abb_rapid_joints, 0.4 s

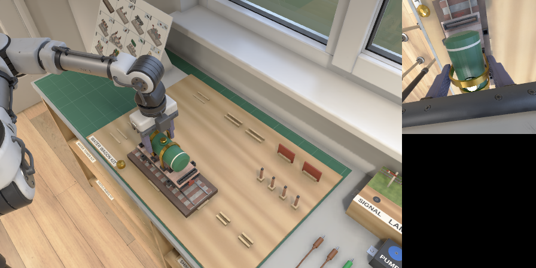R joints -65 93 90 133 -92 -89 31, 590 -10 147, -1 1 -100, 99 -17 -1, 62. Torso joints 643. Base. Camera 236 -476 817, 49 44 -75, 62 -78 -5
MoveAbsJ [-64.7,92.6,90.0,133.1,-92.0,-88.7,31.3], vmax, fine, tool0;
g_MoveTo 62.3;
Set_torso [643.3];
Set_base [0.0,0.0,0.0];

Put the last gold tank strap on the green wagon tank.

MoveAbsJ [-64.5,91.9,92.9,133.1,-89.4,-87.1,31.1], vmax, fine, tool0;
g_MoveTo 58.5;
